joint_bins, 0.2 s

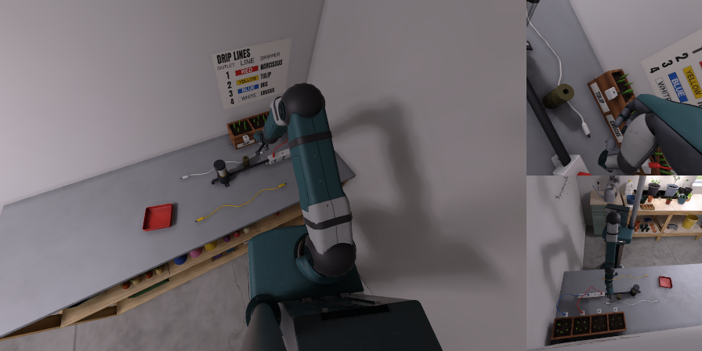R joints -9 48 102 -11 -26, 661 98 994, 15 -25 -96, 86 50 1, 14, tips 17 26 106, 17 67 108, 6 44 74. Torso joints 806. Base. Camera 8 166 1742, 52 -5 -85, -10 -99 0

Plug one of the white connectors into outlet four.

127 152 102 131 131 37 128 128 128 128 128 128 128 128 128 128 128 128 128
